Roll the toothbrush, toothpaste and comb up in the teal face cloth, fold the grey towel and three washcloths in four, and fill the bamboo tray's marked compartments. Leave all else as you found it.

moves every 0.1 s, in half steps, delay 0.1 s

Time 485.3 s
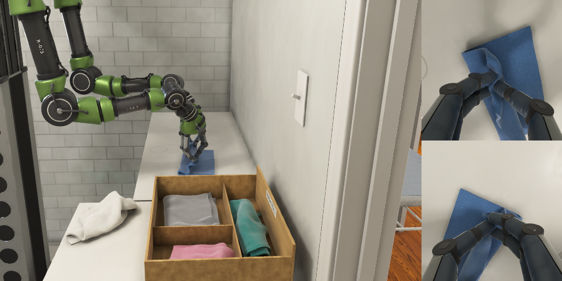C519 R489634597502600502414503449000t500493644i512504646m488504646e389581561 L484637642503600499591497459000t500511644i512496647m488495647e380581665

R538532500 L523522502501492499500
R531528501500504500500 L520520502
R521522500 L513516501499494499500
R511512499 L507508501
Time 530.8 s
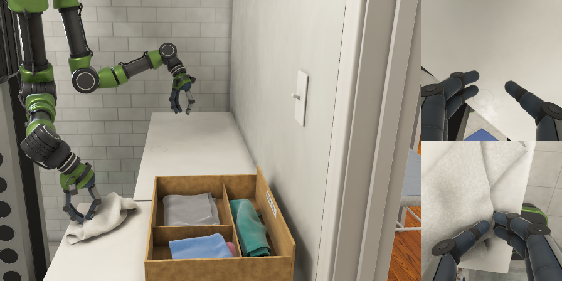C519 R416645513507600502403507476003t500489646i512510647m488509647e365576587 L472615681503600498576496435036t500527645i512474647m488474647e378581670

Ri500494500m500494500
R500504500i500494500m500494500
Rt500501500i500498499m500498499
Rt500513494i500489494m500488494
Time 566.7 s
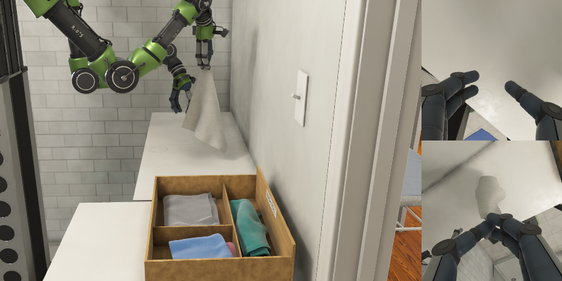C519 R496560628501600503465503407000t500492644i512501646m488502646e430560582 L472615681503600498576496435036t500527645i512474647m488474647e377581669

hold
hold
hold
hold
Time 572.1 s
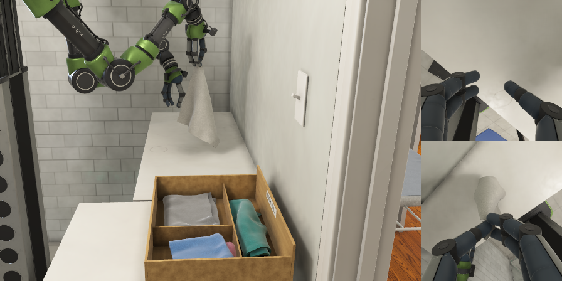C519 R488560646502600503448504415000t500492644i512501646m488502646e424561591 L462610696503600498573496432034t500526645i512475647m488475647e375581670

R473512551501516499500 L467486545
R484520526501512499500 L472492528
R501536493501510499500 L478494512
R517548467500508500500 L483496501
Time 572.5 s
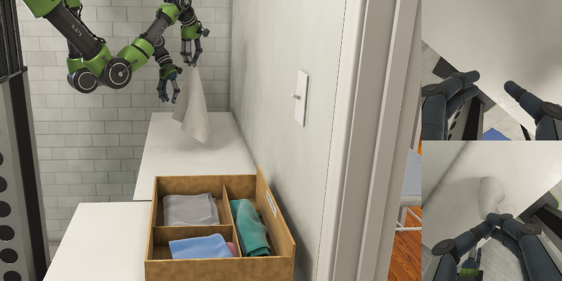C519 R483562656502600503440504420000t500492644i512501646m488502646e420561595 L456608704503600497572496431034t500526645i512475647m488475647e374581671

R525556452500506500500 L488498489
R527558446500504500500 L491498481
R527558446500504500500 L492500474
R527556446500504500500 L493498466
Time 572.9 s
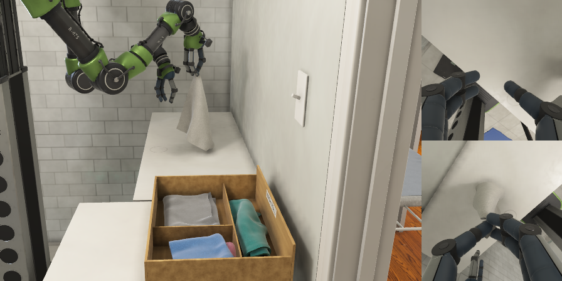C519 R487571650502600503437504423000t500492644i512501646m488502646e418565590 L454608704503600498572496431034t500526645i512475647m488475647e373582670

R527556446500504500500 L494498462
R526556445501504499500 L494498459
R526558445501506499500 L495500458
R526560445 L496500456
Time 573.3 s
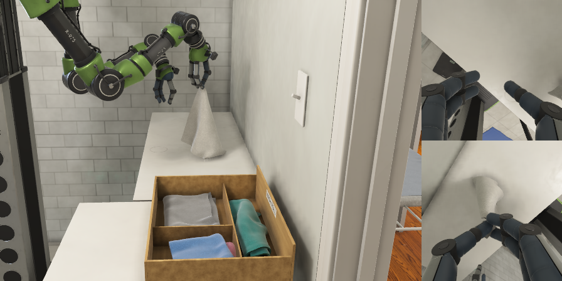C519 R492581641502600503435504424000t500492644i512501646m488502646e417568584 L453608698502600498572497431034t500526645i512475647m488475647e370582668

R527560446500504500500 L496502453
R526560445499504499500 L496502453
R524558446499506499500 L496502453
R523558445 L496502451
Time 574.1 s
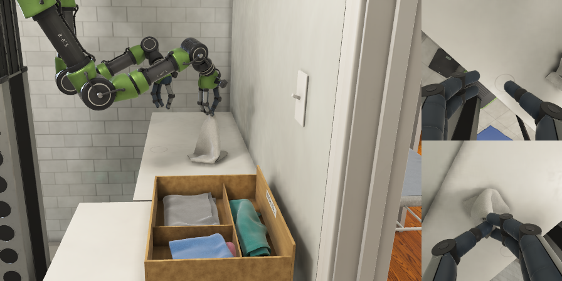C519 R501602623503600503431504428000t500492644i512501646m488502646e413572574 L453609682502600498572497431034t500526645i512475647m488475647e363582664

R516552444500506500500 L499504445
R514550446500506500500 L497504443
R512548446499506499500 L497506443
R509546446499508499500 L499506445
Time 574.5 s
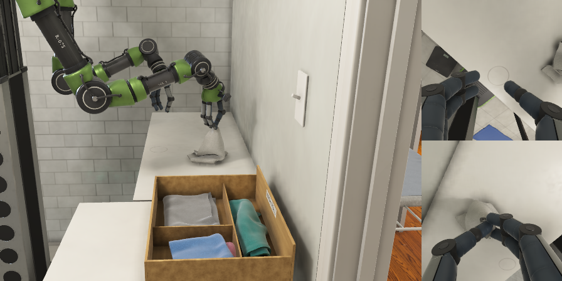C519 R505612612503600503428504430000t500492644i512501646m488502646e411574569 L453610672502600498572497431034t500526645i512475647m488475647e359581664

R506544446499508499500 L499506445
R503542449500508500500 L499506448
R501542452500508500500 L499506448
R499538453501508499500 L499506450
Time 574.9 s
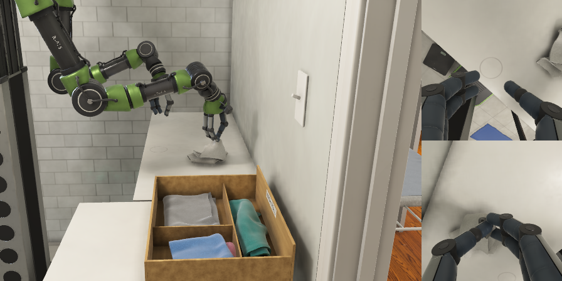C519 R506619605503600502425504433000t500492644i512501646m488502646e409575567 L453611663502600498572497431034t500526645i512475647m488475647e357581665

R498536455501508499500 L499506450
R498534455500508500500 L499506453
R497532459499508499500 L499506456
R497530462499508499500 L499506459
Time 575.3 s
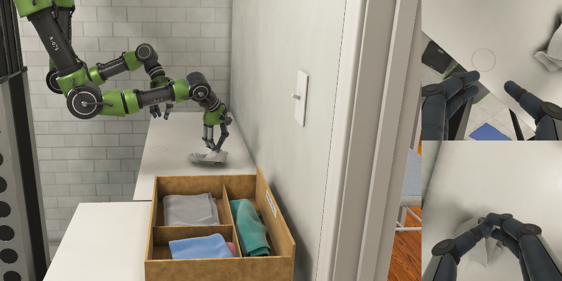C519 R506626597503600503423504437000t500492644i512501646m488502646e407576564 L453613655502600498572497431034t500526645i512475647m488475647e356581666

R496528466500508500500 L498506463
R496524469500506500500 L498506466
R495514479 L499504477
hold
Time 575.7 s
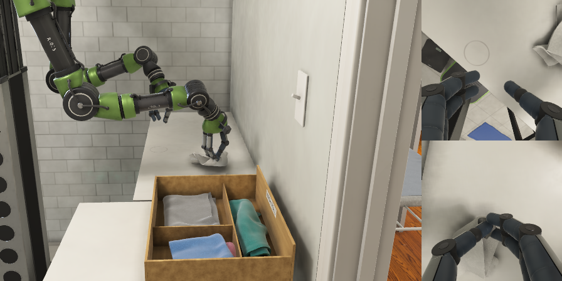C519 R506631591503600502420504440000t500492644i512501646m488502646e405577562 L453614648502600498572497431034t500526645i512475647m488475647e356581667

R497500497
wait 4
R499498501
hold
hold
hold
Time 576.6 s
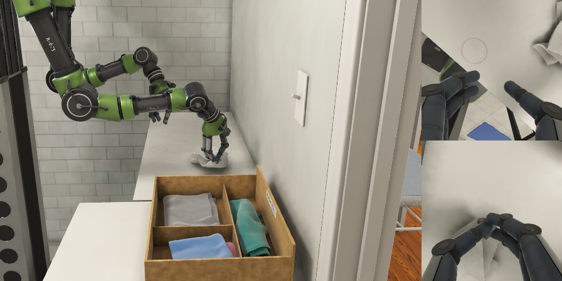C519 R506632590503600502420504441000t500492644i512501646m488502646e405577562 L454614647503600498572497431034t500526645i512475647m488475647e356581668

L513506501496502496500t500496500i500504500m500504500
L528514501490504491500t500493498i500505498m500506498
L545522503487506485500t500497500i500503500m500503500
L554526503484508482500t500493498i500506499m500506499
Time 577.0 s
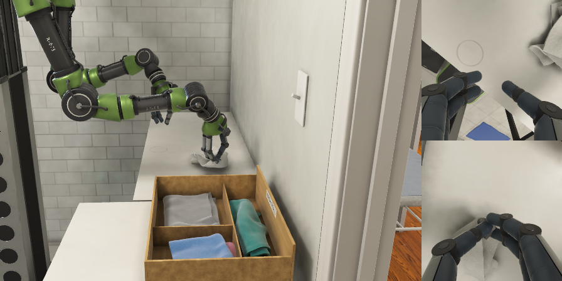C519 R506632590503600502420504441000t500492644i512501646m488502646e405577562 L457616647505600494571492430026t500522645i512479646m488479646e357581667

L560532503481510480500t500486495i500512497m500511497
L567536501478512480500t500498500i500501500m500502500
L569540501476512478500t500506502i500496501m500496501
L572544498475512477500i500493502
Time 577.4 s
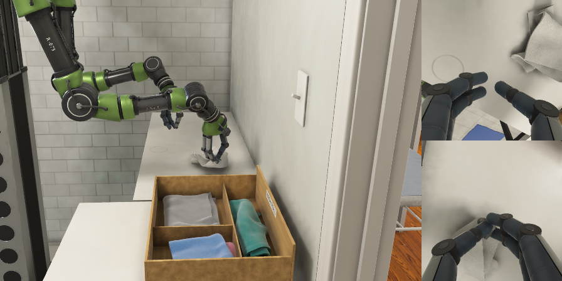C519 R506632590503600502420504441000t500492644i512501646m488502646e405577562 L468622647516597482565476427013t500514643i512485645m488485645e361581666

L575544492473512479500m500496501
L576544488473514479500t500502501
L571544484475514480500
L567546480476514481500
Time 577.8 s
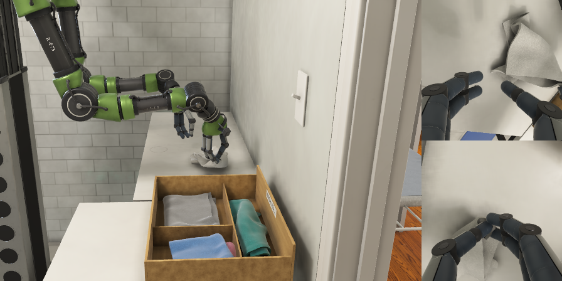C519 R506632590503600502420504441000t500492644i512501646m488502646e405577562 L481629645525591466555458428025t500522645i512479646m488480646e370582667

L553546475479512484500
L538546473482510487500
L524544471487508491500
L516540474490506493500
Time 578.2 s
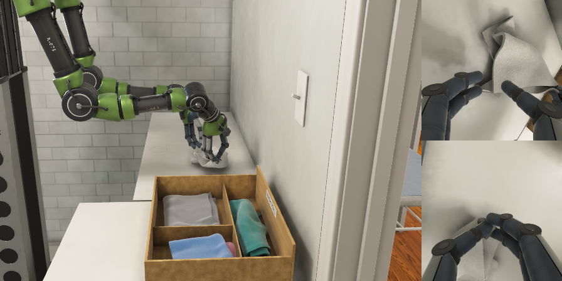C519 R506632590503600502420504441000t500492644i512501646m488502646e405577562 L491638640530583452545444430026t500522646i512479646m488479646e383580669

L509526481
L502512489497502497500
hold
hold
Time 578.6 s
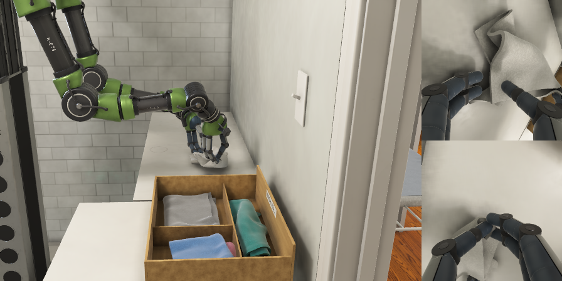C519 R506632590503600502420504441000t500492644i512501646m488502646e404577562 L492642638531581450542441431026t500522646i512479646m488479646e386580669

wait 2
L501498496
L504500493
L505500488
L505500488
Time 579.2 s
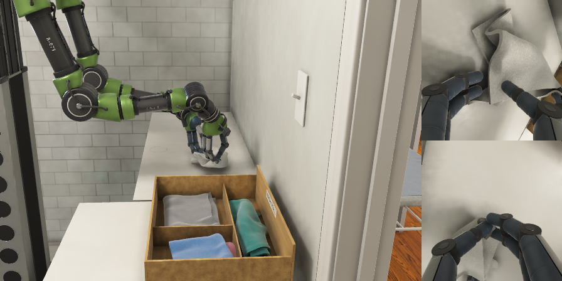C519 R506632590503600502420504441000t500492644i512501646m488502646e405577562 L493642637531581450542441431026t500522646i512479646m488479646e386580669

L505498488
L506498487
L506498487
L506498487
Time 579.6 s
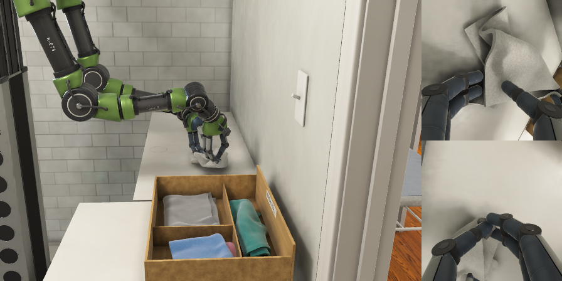C519 R506632590503600502420504441000t500492644i512501646m488502646e405577562 L494642635531581450542441431026t500522646i512479646m488479646e387580668

L506498487
L506498487
L504498487
L504498487
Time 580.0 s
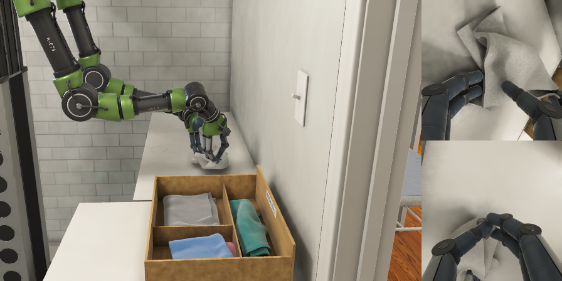C519 R506632590503600502420504441000t500492644i512501646m488502646e405577562 L496642633531581450542441431026t500522646i512479646m488479646e389579668

L504500487
L505500488500502500500
hold
L501498496
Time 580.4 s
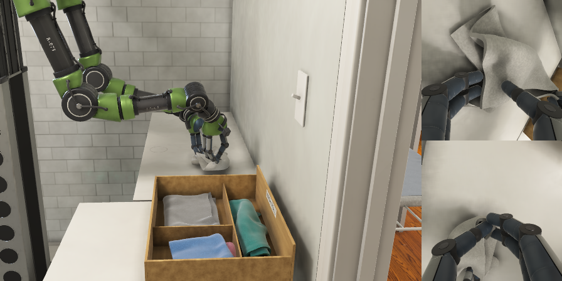C519 R506632590503600502420504441000t500492644i512501646m488502646e405577562 L497642631530581450542441431026t500522646i512479646m488479646e390579668

hold
hold
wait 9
L496498504500498500500
L493498510
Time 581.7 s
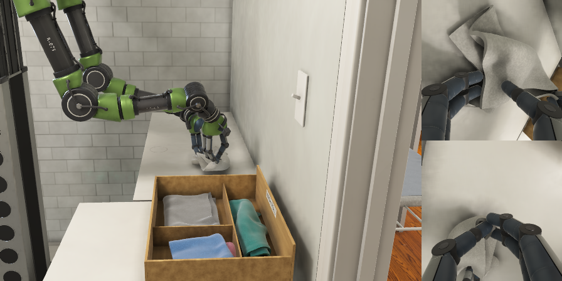C519 R506632590503600502420504441000t500492644i512501646m488502646e405577562 L497642630530581449542441431026t500522646i512479646m488479646e391579668

L491498510500500503500
L490498508497504506500
L492498503495510512500
L493498502490518517500
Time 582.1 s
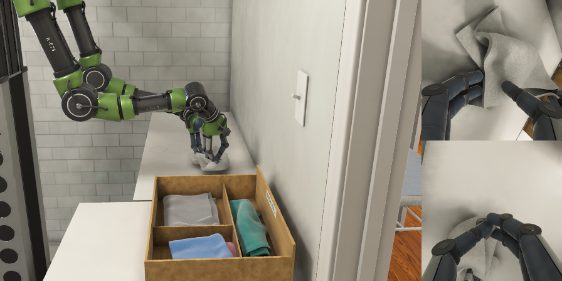C519 R506632590503600502420504441000t500492644i512501646m488502646e405577562 L496642632528581449542441431026t500522646i512479646m488479646e390579668

L493496502487522523500
L493496502484524526500
L496494502488520522500
L497494500492514515500
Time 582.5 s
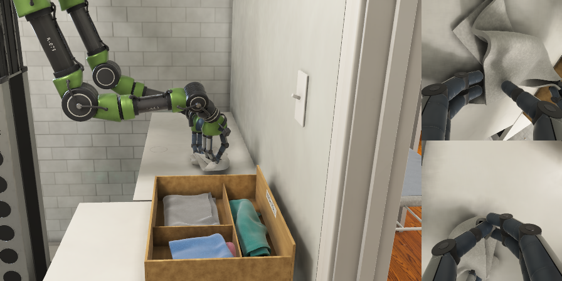C519 R506632590503600502420504441000t500492644i512501646m488502646e405577562 L494642632511579440541441430026t500522646i512479646m488479646e399576670

L501496493
L502498486
L508496480
L510498477
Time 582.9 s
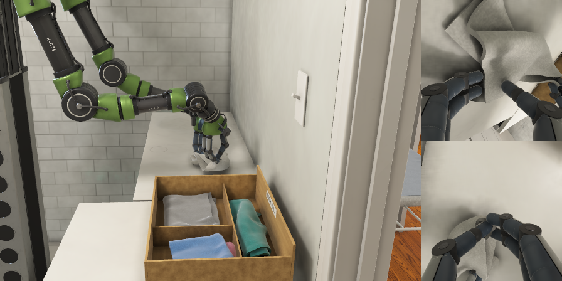C519 R506632590503600502420504441000t500492644i512501646m488502646e404577562 L495641631505578438541442430026t500522646i512479646m488479646e405574670

L510498477
L510498480
L506498487
hold
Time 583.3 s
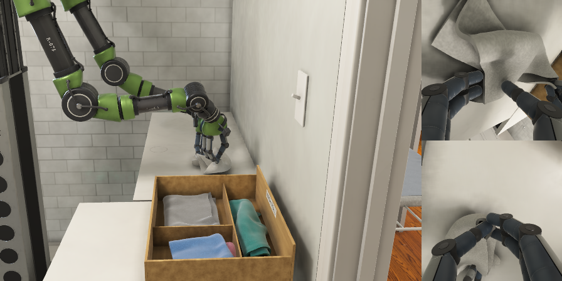C519 R506632590503600502420504441000t500492644i512501646m488502646e404577562 L497641627504578438541442430026t500522646i512479646m488479646e407573669

hold
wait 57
L496492513504496504500
L496486526512492508500
L493482534517486510500
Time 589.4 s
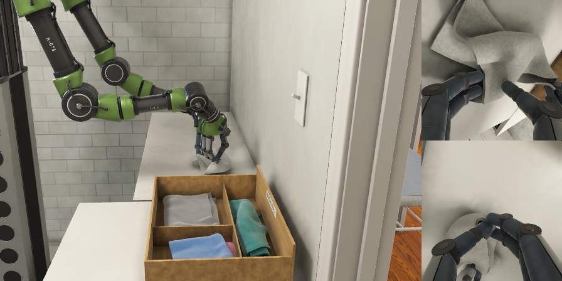C519 R506632590503600502420504441000t500492644i512501646m488502646e404577562 L497641627504579438542442430026t500522646i512479646m488479646e408573669

L490484534520482513500
L489488527522478515500
L488494519522476515500
L488496513522472515500
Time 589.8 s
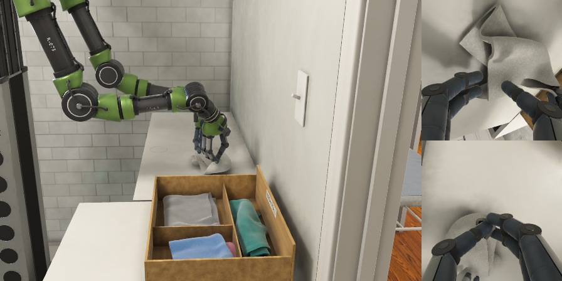C519 R506632590503600502420504441000t500492644i512501646m488502646e404577562 L496639633504585448552454428026t500522646i512479646m488479646e401576669

L486498509521468516500
L485498508522466517500
L485498505522464517500
L483498504522466517500
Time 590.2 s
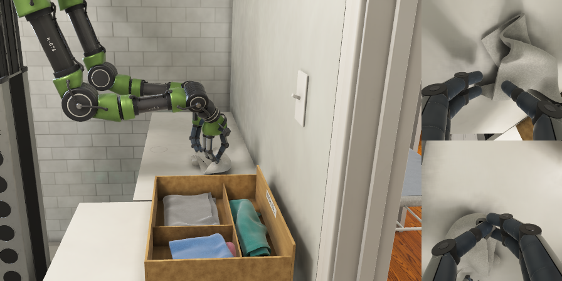C519 R506632590503600502420504441000t500492644i512501646m488502646e404577562 L494639635503591460568468434026t500522646i512479646m488479646e395578667

L482498499521466519500
L480502495519468520500
L480506492518468522500
L481512488517472520500
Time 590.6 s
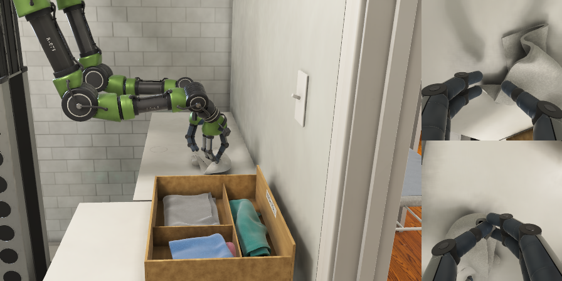C519 R506632590503600502420504441000t500492644i512501646m488502646e405577562 L491639636499596471583485447026t500522646i512479646m488479646e391579665

L482516487514476518500
L485522484509482514500
L488526484505488510500
L491520489503494506500
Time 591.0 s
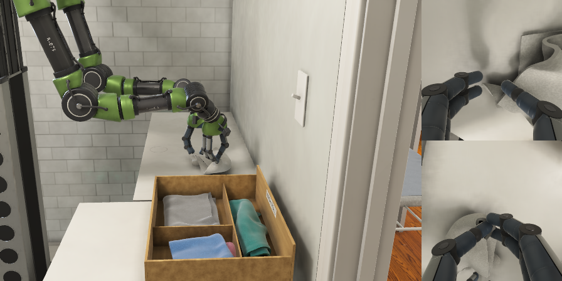C519 R506632590503600502420504441000t500492644i512501646m488502646e405577562 L488642634492597479591498459026t500522646i512479646m488479646e391579664

hold
L497502497
hold
hold
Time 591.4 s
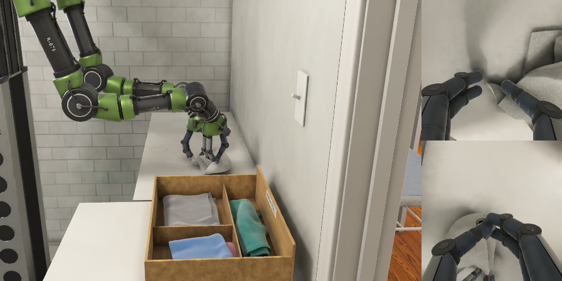C519 R506632590503600502420504441000t500492644i512501646m488502646e405577562 L487645632490597480592501462026t500522646i512479646m488479646e391579663

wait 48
L500500497t500495500i500504500m500505500
L501500493
L501500490t500495500i500504500m500505500
L501498490t500497499m500502500
L501498493t500491497i500507498m500506498
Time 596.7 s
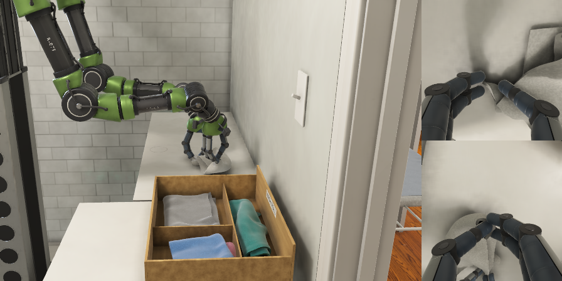C519 R506632590503600502420504441000t500493644i512501646m488502646e404577562 L488645631490597480592501462017t500517646i512483646m488484646e392579663

Lt500498500i500501500m500501500
Lt500495499i500504499m500504499
Lt500504501i500498501m500498501
Lt500504501i500499501
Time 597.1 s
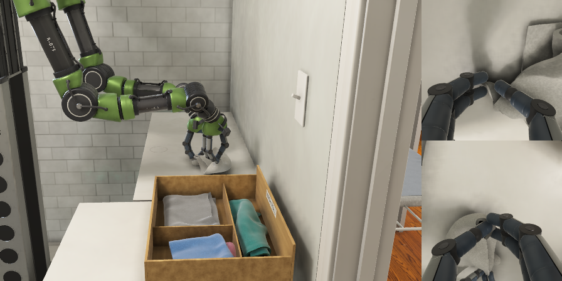C519 R506632590503600502420504441000t500493644i512501646m488502646e404577562 L488645631490597480592501462008t500512644i512487646m488487646e392578663

hold
hold
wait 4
L500498497500502503500t500495500i500505500m500505500
L500498494
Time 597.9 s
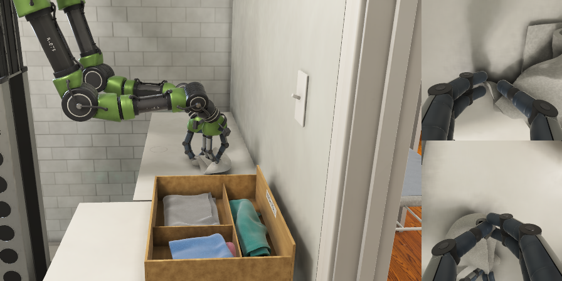C519 R506632590503600502420504441000t500493644i512501646m488502646e404577562 L488645631490597480592501462014t500516645i512485647m488485646e392578663

Lt500495500i500505500m500505500
Lt500495500i500505500m500505500
Lt500495500i500505500m500505500
Lt500495500i500505500m500505500
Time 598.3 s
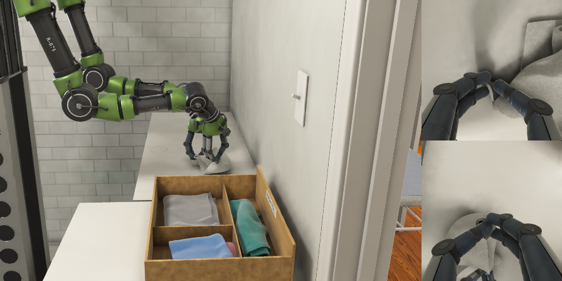C519 R506632590503600502420504441000t500493644i512501646m488502646e404577562 L488645630489597480592503461001t500510645i512491647m488491647e393578662

Lt500495500i500505500m500505500
Lt500494500i500506500m500506500
Lt500496499i500503500m500505499
Lt500486493i500510495m500513494
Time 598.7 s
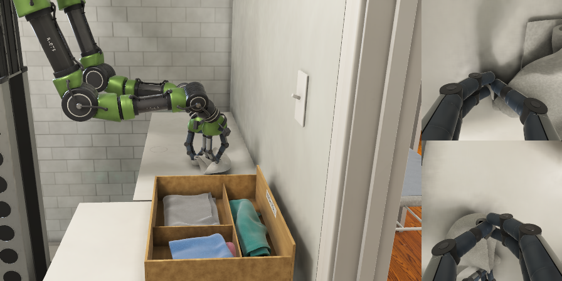C519 R506632590503600502420504441000t500493644i512501646m488502646e404577562 L488645630489597480592503461000t500507647i512496647m488493648e393578662

Lt500474484i500519489m500523488
Rt500527483 Lt500467477i500525485m500529483
hold
Lt500471479
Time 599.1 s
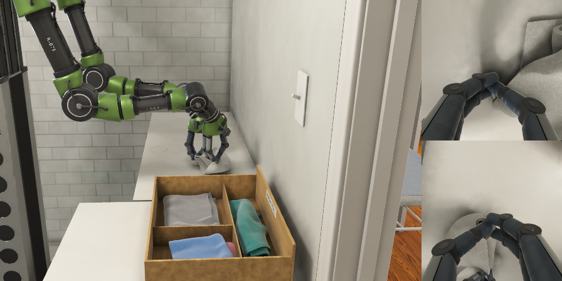C519 R506632590503600502420504441000t500493644i512501646m488502646e404577562 L488645630489597480592503461000t500502644i512501645m488496647e393578662

hold
Lt500472480i500520487
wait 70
L497490500
L497482500501500499500
L494472503503500497500
L492468503504500496500
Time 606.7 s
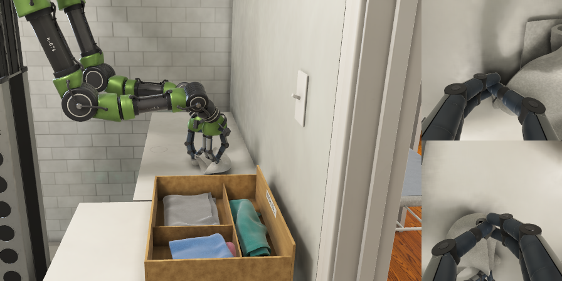C519 R506632590503600502420504441000t500493643i512501646m488502646e404577562 L488644630489597480592502461000t500502644i512503644m488496647e393578662

L489464503505500494500
L487464505508502494500
L489466506508502494500
L489472506508502494500
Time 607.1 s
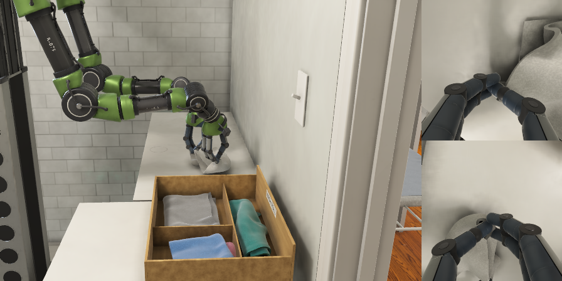C519 R506632590503600502420504441000t500493643i512501646m488502646e404577562 L487638631492598483592501461000t500502644i512503644m488496647e390579663

hold
hold
hold
hold
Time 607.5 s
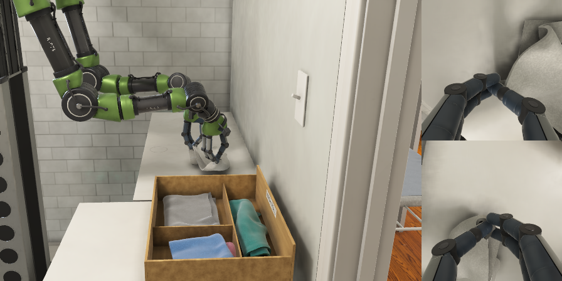C519 R506632590503600502420504441000t500493643i512501646m488502646e405577562 L486635631495599487592500460000t500502644i512503644m488496647e387580663

Li500519488
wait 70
R499486501503500500500 L502482504503504500500
R499470501 L508464510506508500500
R499454501506498500500 L513446515508512500500
R500444503506496500500 L514438518510514501500
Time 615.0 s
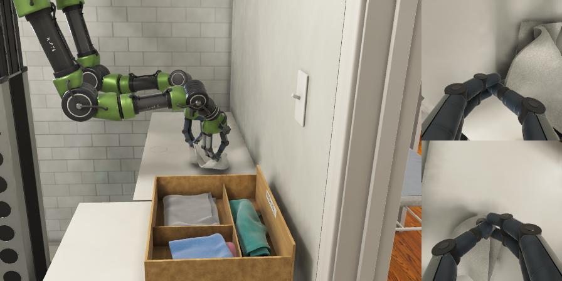C519 R506629590503600503420505441000t500493643i512502646m488502646e405577562 L487631632494599489591500458000t500502644i512503644m488496647e388579663

R500436503506494500500 L517430520513516501500
R502432504507494501500 L522426523513516501500
R503426506508492500500 L529420524514516499500
R505424507510490501500 L534418525514516499500
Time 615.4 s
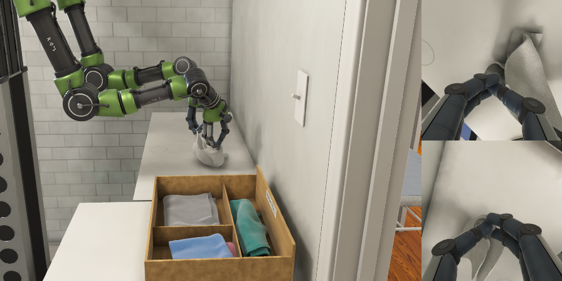C519 R506618590503600507422507438000t500493643i512501646m488502646e406577562 L490620636493600496586504450000t500502644i512503644m488496647e393578662

R505418510510486501500 L537416525514518499500
R505418510510486501500 L538416526514518499500
R505418510510486501500 L537414525513516498500
R505416510510488501500 L534414522513516498500
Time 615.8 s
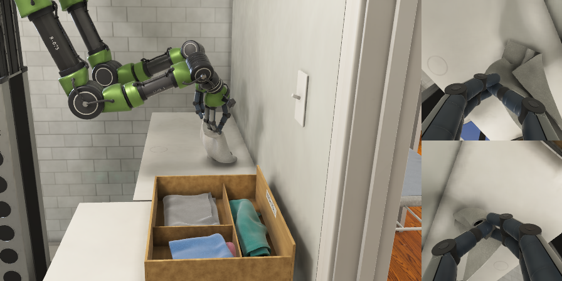C519 R507605592502599514426511433000t500493643i512501646m488502646e410575561 L497606641494600505581508442000t500502644i512503644m488496647e403575661

R503418508509488502500 L529414518511514497500
R503418508507490501500 L526416516510514498500
R502424507506490500500 L520420513510512498500
R502428507506492500500 L517426510507512498500
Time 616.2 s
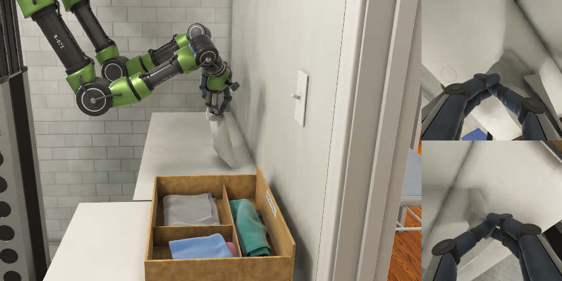C519 R508591594501598518431514429000t500493643i512501646m488502646e416573561 L502591644496599512576511435000t500502644i512503644m488496647e412571660

R502438504504494501500 L513436509507510498500
R502446504503496500500 L510444507504508498500
R500464503 L506464505503506500500
R499482501500498500500 L503480503
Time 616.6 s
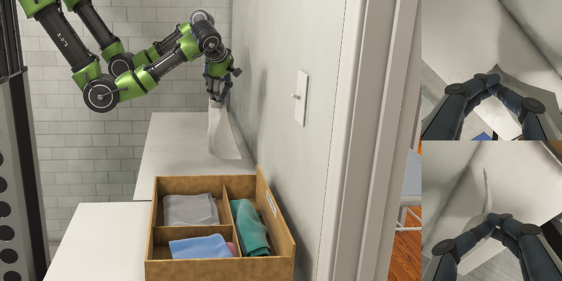C519 R509581595500598521433516427000t500493643i512501646m488502646e421570562 L505581646498599516572512432000t500501644i512503644m488496647e418567659

hold
R497498500
hold
hold
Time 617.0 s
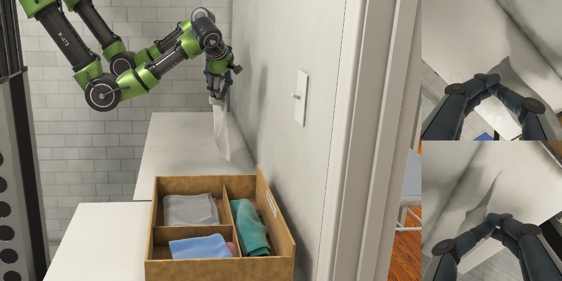C519 R509580595500598521434515427000t500493643i512501646m488502646e422569562 L505579646498599516571513431000t500501644i512503644m488496647e420566659

hold
hold
hold
hold
